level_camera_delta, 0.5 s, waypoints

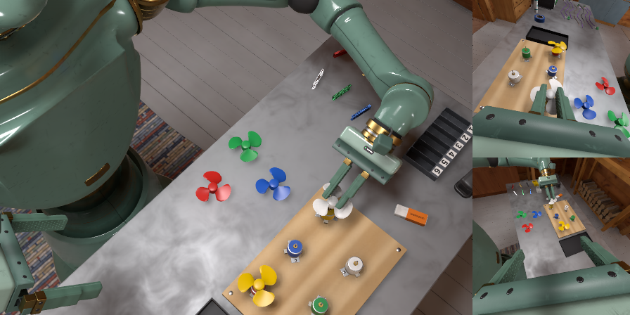R -216 627 180, 69 67 28, 55 -23 -80, 110. L 172 837 345, -54 59 -60, -74 0 67, 19. Camera 935, -1 89 45, 100 1 0

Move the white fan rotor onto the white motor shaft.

R500500500 L523492433501447498481
